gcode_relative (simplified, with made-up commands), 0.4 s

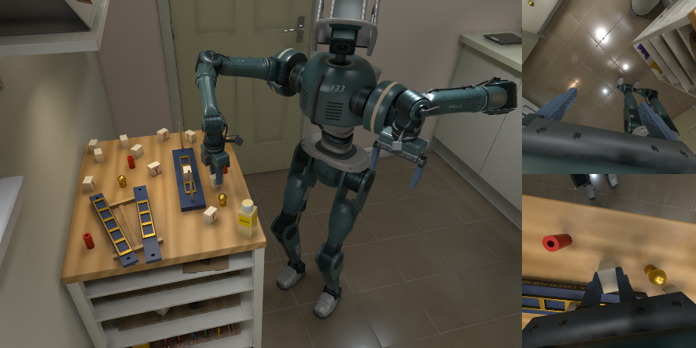R 511 -128 1027, 0 0 -100, 19 98 0, 25. L 309 382 1209, 0 0 -100, 0 -100 0, 110. Base. Camera 1179 680 1845, -59 -53 -61, -68 73 2

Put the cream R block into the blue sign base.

T1 G91 G1 X-12.9 Y-42.6 Z18.5 A-0.3 B0.2 C-17.4 S0.0
